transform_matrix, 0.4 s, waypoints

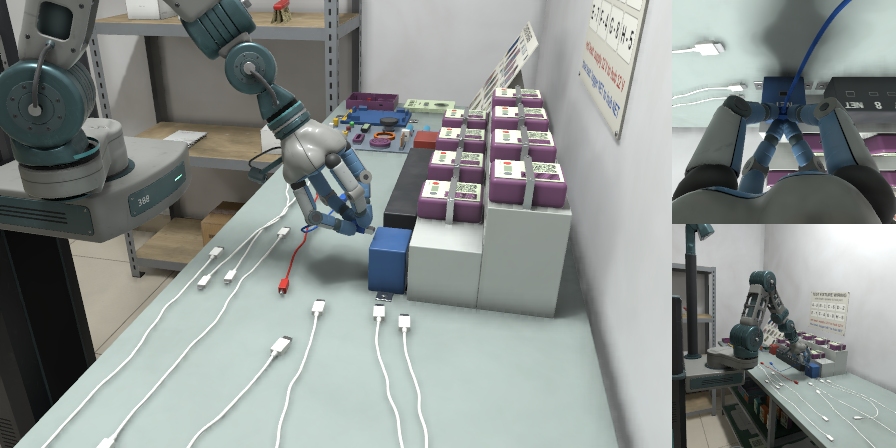R 549 -25 904, 59 2 -81, 54 73 41, 10, tips 0 -21 156, 18 0 156, 0 8 159, -9 0 158. Base. Camera 743 -795 1276, -26 86 -44, 96 28 -1
matrix: -0.603 0.542 0.585 0.549 0.681 0.732 0.023 -0.025 -0.416 0.413 -0.811 0.904; gripper: 0.010; thumb: 0.000 -0.021 0.156; index: 0.018 0.000 0.156; middle: 0.000 0.008 0.159; ring: -0.009 0.000 0.158
base: 0.000 0.000 0.000

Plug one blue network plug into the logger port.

matrix: -0.603 0.543 0.584 0.542 0.681 0.732 0.023 -0.025 -0.415 0.412 -0.811 0.905; gripper: 0.000; thumb: 0.000 -0.006 0.149; index: -0.003 0.000 0.145; middle: 0.000 -0.019 0.140; ring: 0.018 0.000 0.140
